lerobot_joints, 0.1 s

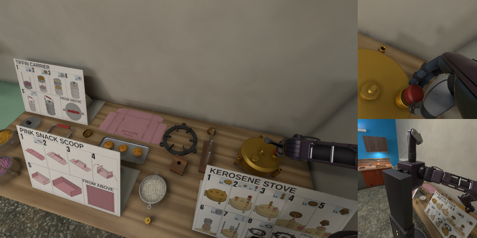R joints 69 72 -119 94 23 -46 115, 417 -452 123, 0 0 -100, 69 -72 0, 20, tips 4 21 103, 20 53 105, 5 56 105, -9 36 47, -18 35 43. Torso joints 862. Base. Camera 126 -9 757, 62 -5 -78, -8 -100 0
{"j1.pos": 69.3, "j2.pos": 72.2, "j3.pos": -118.6, "j4.pos": 93.7, "j5.pos": 22.9, "j6.pos": -46.0, "j7.pos": 115.2, "grip.pos": 25, "thumb_x.pos": 3.5, "thumb_y.pos": 21.4, "thumb_z.pos": 103.5, "index_x.pos": 20.3, "index_y.pos": 52.6, "index_z.pos": 104.8, "middle_x.pos": 5.2, "middle_y.pos": 56.4, "middle_z.pos": 105.1, "ring_x.pos": -8.8, "ring_y.pos": 36.3, "ring_z.pos": 46.7, "little_x.pos": -18.3, "little_y.pos": 35.2, "little_z.pos": 42.8, "t1.pos": 861.9, "forward.pos": 0.0, "left.pos": 0.0, "turn_left.pos": 0.0}

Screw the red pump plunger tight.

{"j1.pos": 68.9, "j2.pos": 73.3, "j3.pos": -118.5, "j4.pos": 93.6, "j5.pos": 20.9, "j6.pos": -42.3, "j7.pos": 112.1, "grip.pos": 7, "thumb_x.pos": 21.0, "thumb_y.pos": 52.1, "thumb_z.pos": 91.7, "index_x.pos": 17.8, "index_y.pos": 39.5, "index_z.pos": 99.5, "middle_x.pos": 5.0, "middle_y.pos": 42.9, "middle_z.pos": 99.6, "ring_x.pos": -9.0, "ring_y.pos": 36.5, "ring_z.pos": 46.3, "little_x.pos": -18.0, "little_y.pos": 35.2, "little_z.pos": 42.8, "t1.pos": 861.9, "forward.pos": -0.1, "left.pos": -0.2, "turn_left.pos": 0.0}
